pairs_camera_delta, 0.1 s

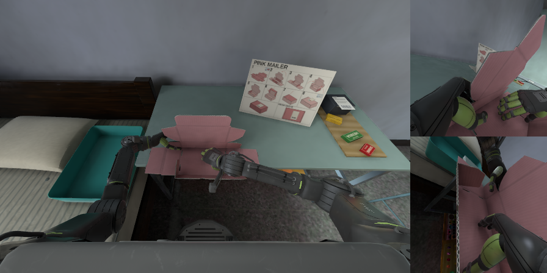R 37 135 695, 16 41 90, -78 -50 37, 96, tips 15 -12 123, 21 98 126, 4 107 126, -13 107 122, -28 104 102. L -115 35 704, 86 47 19, -38 85 -36, 31, tips 15 -24 124, 21 -71 126, 4 -69 125, -12 -70 122, -28 -72 109. Base. Head 0 53. Camera 1432, 0 -61 -79

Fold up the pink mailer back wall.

R: position x=+5 y=+7 z=+7 rotation rx=-1.4 ry=+1.8 rz=-0.8 thumb thumb_x=+0 thumb_y=+0 thumb_z=+0 index index_x=+3 index_y=-8 index_z=+2 middle middle_x=+0 middle_y=+0 middle_z=+0 ring ring_x=+0 ring_y=+0 ring_z=+0 little little_x=+0 little_y=+0 little_z=+0 | L: position x=-19 y=-2 z=+11 rotation rx=-4.7 ry=-7.7 rz=-0.4 grip=-1 thumb thumb_x=+0 thumb_y=+1 thumb_z=+0 index index_x=+0 index_y=+2 index_z=+0 middle middle_x=+0 middle_y=-1 middle_z=+0 ring ring_x=+0 ring_y=-1 ring_z=+0 little little_x=+0 little_y=+0 little_z=+0 | base forward=+0 left=+0 turn_left=+0.0
